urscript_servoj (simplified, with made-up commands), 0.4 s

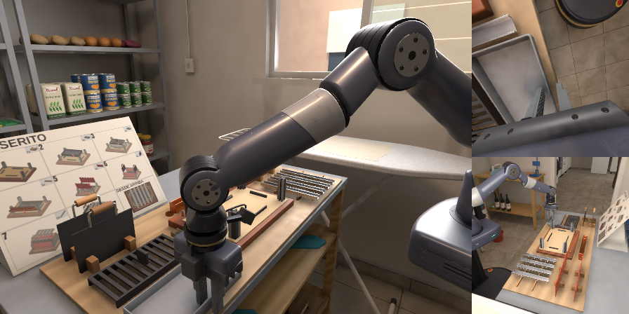R joints -67 68 48 0 64 -42, 304 565 33, 0 0 -100, -95 -31 0, 26. Torso joints 535. Base. Camera -47 758 427, 77 -56 -31, -59 -81 -1
servoj([-1.1628, 1.1895, 0.8426, -0.0003, 1.1103, -0.7259])
rq_move(195)
set_torso([0.535])
set_base([0.000, 0.000, 0.0000])

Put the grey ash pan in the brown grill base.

servoj([-1.1636, 1.1901, 0.8408, -0.0004, 1.1126, -0.7251])
rq_move(255)
